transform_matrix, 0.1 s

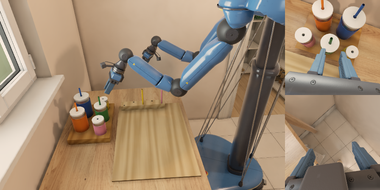R 660 -215 884, 49 0 -87, -12 -99 -6, 94. L 663 320 978, 47 29 -84, 52 -85 0, 34. Base. Camera 95 1162 1587, 33 -77 -55, -93 -36 -5
right matrix: 0.865 -0.118 0.487 0.660 -0.133 -0.991 -0.002 -0.215 0.483 -0.063 -0.873 0.884; gripper: 0.094
left matrix: 0.713 0.524 0.465 0.663 0.440 -0.852 0.285 0.320 0.546 0.001 -0.838 0.978; gripper: 0.034
base: 0.000 0.000 0.000

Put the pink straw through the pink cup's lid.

right matrix: 0.865 -0.118 0.488 0.660 -0.133 -0.991 -0.002 -0.215 0.484 -0.063 -0.873 0.884
left matrix: 0.693 0.539 0.478 0.625 0.440 -0.842 0.312 0.288 0.571 -0.006 -0.821 0.970
